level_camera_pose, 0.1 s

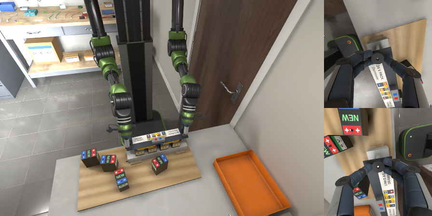R -139 740 448, 0 100 0, -17 0 98, 24, tips 0 -22 145, 12 20 146, -12 19 146. L 153 739 529, 0 100 0, -9 0 -100, 25, tips 0 22 145, 12 -20 146, -12 -20 146. Base. Camera 901, 3 73 68, 100 -4 0
R465685362500600500483500598024t500500500i500500500m500500500 L538685382500600500491500400025t500500500i500500500m500500500 B500500500

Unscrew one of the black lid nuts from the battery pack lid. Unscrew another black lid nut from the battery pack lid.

R465684362500600500512500599031t500495500i500506500m500506500 L538684382500600500463500407034t500505500i500494500m500493500
